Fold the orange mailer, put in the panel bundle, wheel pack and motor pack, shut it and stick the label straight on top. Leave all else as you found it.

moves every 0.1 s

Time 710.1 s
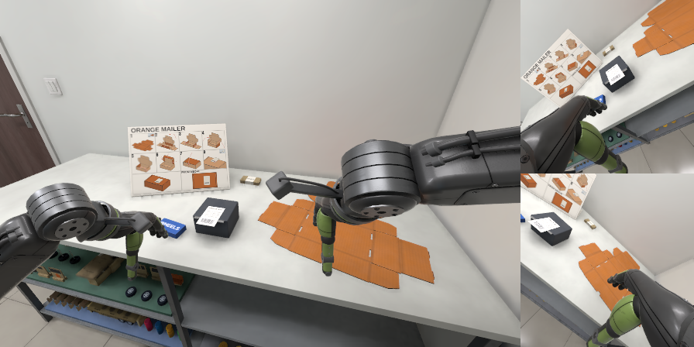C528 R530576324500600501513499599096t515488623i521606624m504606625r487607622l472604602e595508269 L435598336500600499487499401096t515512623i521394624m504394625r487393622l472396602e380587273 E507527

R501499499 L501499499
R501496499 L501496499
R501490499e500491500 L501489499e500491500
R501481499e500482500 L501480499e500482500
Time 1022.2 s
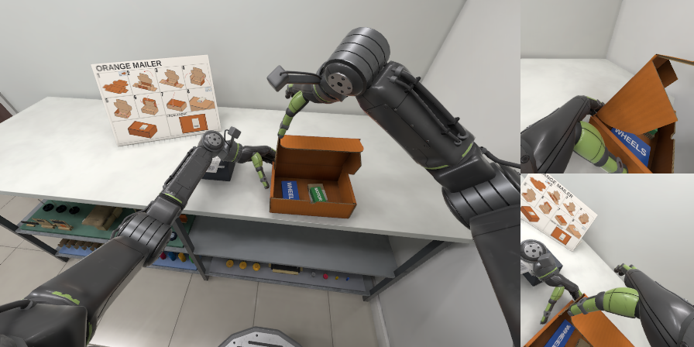C546 R523570359497598518484482597096t566511616i522632606m504636609r486637603l466624584e587566299 L512621366565559451440500420096t515513623i521393624m503392625r487392621l472395601e438604301 E507546

Rt465468488r501496501
Rt487489492
Rt498496496
Rt497503501i500495504m500495504r500494505l502497504
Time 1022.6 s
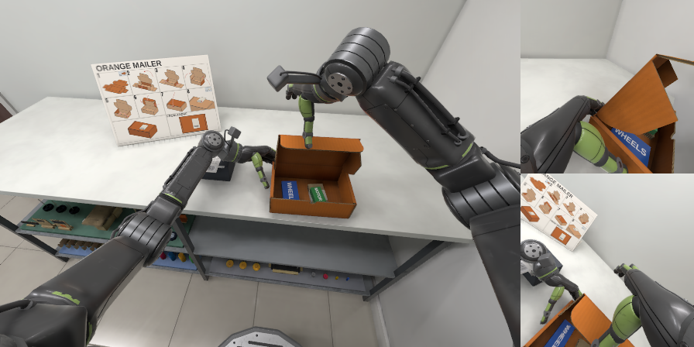C546 R523570359497598518484482597096t517464608i521630607m504631608r488631604l469625583e588566299 L512621366565559451440500420096t515513623i521393624m503392625r487392621l472395601e438604301 E507546

Rt498511508i500488510m500487510r500487510l503491510
R501499499t498512508m500488509r500487510l502491510
Rt499509507i500489509m499488509r500487509l501490510
R500499499t500506504i500488508m499489508r500488508l500489509
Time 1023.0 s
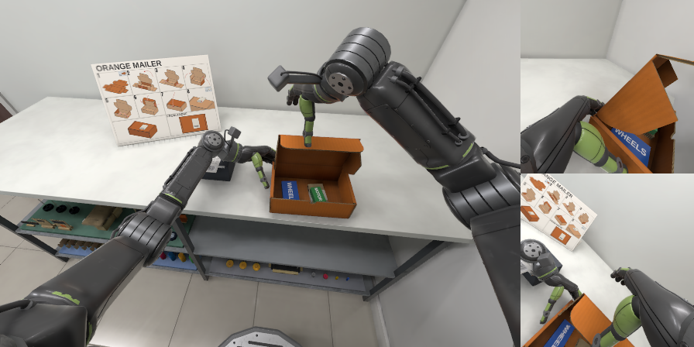C546 R523570359497598518484482597096t515475616i521618617m504617619r488617616l471615595e588566299 L512621366565559451440500420096t515513623i521393624m503392625r487392621l472395601e438604301 E507546

Ri500486508m500489507r500488506l500489508
Rt500504502i500484505m500487504r500487503l501491506
Rt500505503i500486503m500487502r500487501l501490506
Rt500508504i500490500m500488500r500488500
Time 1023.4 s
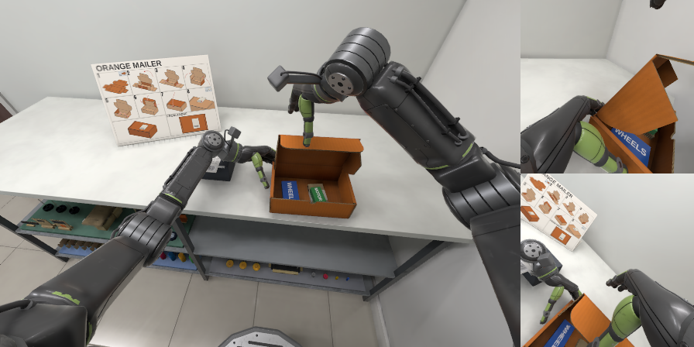C546 R523570360497598517484482597096t515482620i521595627m504601626r488599622l472601604e588566299 L512621366565559451440500420096t515513623i521393624m503392625r487392621l472395601e438604301 E507546

Rt500509504m500489500r500489500l500492504
Rt500511504i500497498m500489500r500489500l500492503
Rt500510502i500493499m500488500r500488500l500491503
Rt500509501i500490500m500488500r500488500l500488501
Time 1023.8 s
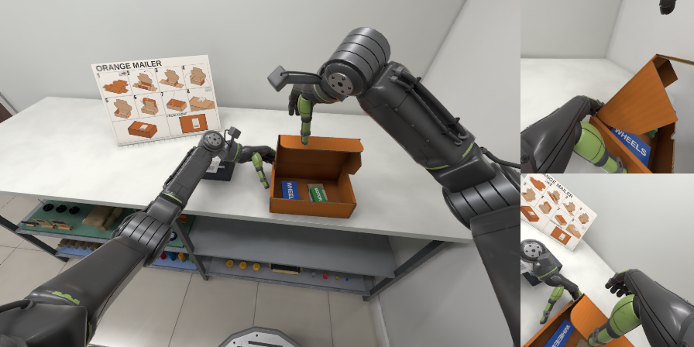C546 R523570360497598518484482597078t515494625i521589626m504586626r488584622l472590609e588566299 L512621366565559451440500420096t515513623i521393624m503392625r487392621l472395601e438604301 E507546

Rt500511500i500489500m500490500r500495500l500488500
Rt500511500i500495500m500495500r500496500l500496500
Rt500510500i500495500m500497500l500497500
Rt500510500i500496500
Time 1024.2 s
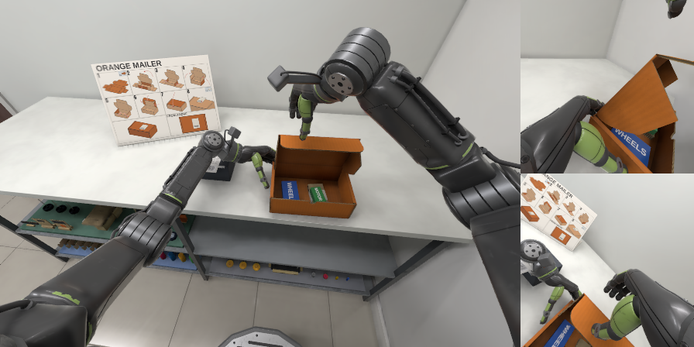C546 R523570360497598518484482597057t515506625i521579626m504577626r488578622l472580609e588566299 L512621366565559451440500420096t515513623i521393624m503392625r487392621l472395601e438604301 E507546

Rt500511500l500498500
Rt500508499i500494499m500497499
Rt500502500i500499500m500500499
Rt500501500i500501500m500501500
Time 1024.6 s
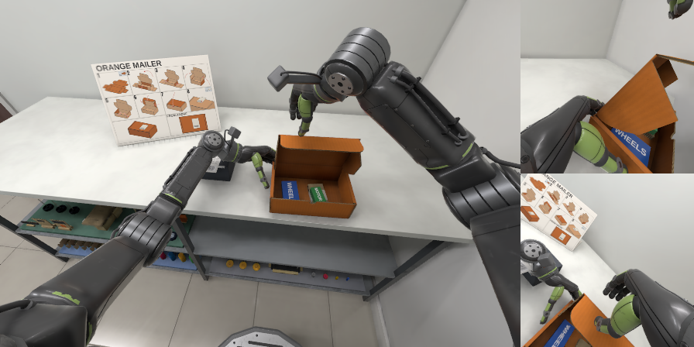C546 R523570360497598518484482597042t515517624i521574625m504575625r488576622l472578609e588566299 L512621366565559451440500420096t515513623i521393624m503392625r487392621l472395601e438604301 E507546

hold
hold
R501500500
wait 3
R501500499
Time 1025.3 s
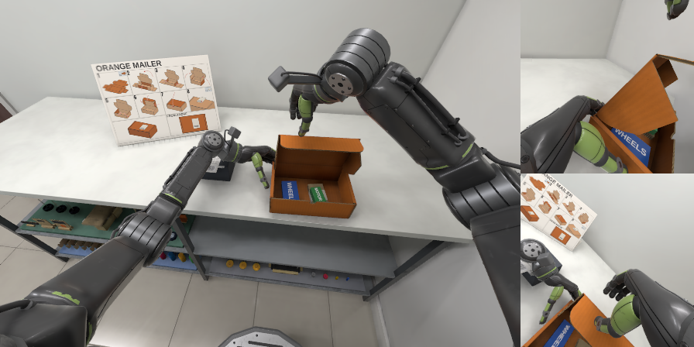C546 R523570360497598517484482597043t515517625i521575625m504576625r488576622l472578609e588566299 L512621366565559451440500420096t515513623i521393624m503392625r487392621l472395601e438604301 E507546

R501500500
hold
hold
R500499499
R501500499
